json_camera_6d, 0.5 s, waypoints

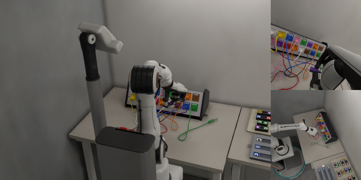R 196 85 1836, -1 84 54, 69 -38 61, 2, tips 24 50 154, 26 81 157, 9 64 89, -15 61 80, -31 59 72. Base. Camera 1178, -7 -87 -50
{"arm": {"position": [0.196, 0.085, 1.836], "rotation": [-0.723, -0.382, 0.576, 0.691, -0.382, 0.614], "gripper": 0.002, "thumb": [0.024, 0.050, 0.154], "index": [0.026, 0.081, 0.157], "middle": [0.009, 0.064, 0.089], "ring": [-0.015, 0.061, 0.080], "little": [-0.031, 0.059, 0.072]}, "base": [0.000, 0.000, 0.000]}

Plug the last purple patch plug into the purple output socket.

{"arm": {"position": [0.208, 0.050, 1.882], "rotation": [-0.204, -0.483, 0.852, 0.978, -0.146, 0.152], "gripper": 0.000, "thumb": [0.026, 0.064, 0.148], "index": [0.029, 0.066, 0.148], "middle": [0.009, 0.064, 0.089], "ring": [-0.015, 0.061, 0.079], "little": [-0.031, 0.059, 0.072]}, "base": [0.000, 0.000, 0.000]}
